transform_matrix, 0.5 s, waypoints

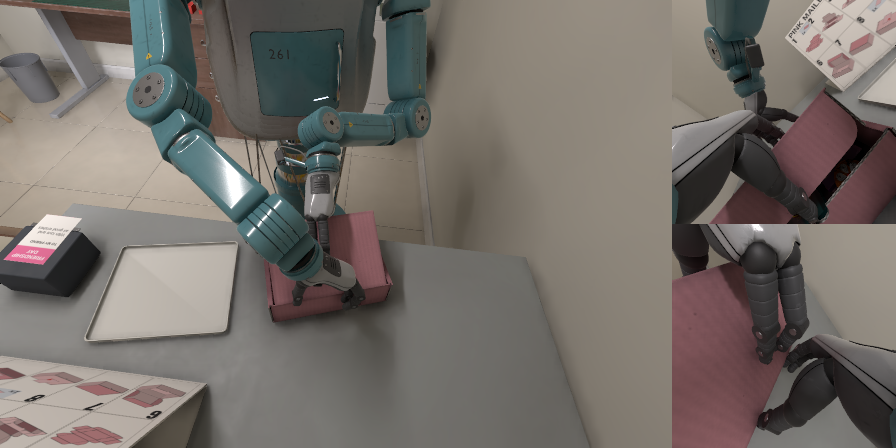R 613 -47 813, 5 -19 -98, 14 97 -19, 73, tips 14 2 124, 20 90 125, 4 90 125. L 515 -32 844, 36 0 -93, -91 19 -35, 92, tips 15 12 123, 22 -96 127, 4 -93 126. Base. Camera 854 -110 1333, -61 19 -77, 24 97 5
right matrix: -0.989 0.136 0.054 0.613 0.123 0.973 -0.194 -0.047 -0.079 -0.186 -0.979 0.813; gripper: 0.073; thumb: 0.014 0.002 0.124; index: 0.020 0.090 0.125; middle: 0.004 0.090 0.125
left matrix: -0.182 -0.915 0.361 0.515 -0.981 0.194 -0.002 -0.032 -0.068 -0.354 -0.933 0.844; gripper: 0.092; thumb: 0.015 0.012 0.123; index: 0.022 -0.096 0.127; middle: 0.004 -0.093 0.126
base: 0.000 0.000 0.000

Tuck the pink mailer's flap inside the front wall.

right matrix: -0.988 0.146 0.059 0.612 0.132 0.972 -0.192 -0.047 -0.085 -0.182 -0.980 0.809; gripper: 0.071; thumb: 0.015 0.005 0.124; index: 0.021 0.090 0.125; middle: 0.004 0.091 0.125
left matrix: -0.183 -0.914 0.363 0.516 -0.981 0.195 -0.003 -0.032 -0.068 -0.356 -0.932 0.844; gripper: 0.065; thumb: 0.014 0.009 0.124; index: 0.022 -0.072 0.129; middle: 0.003 -0.074 0.128
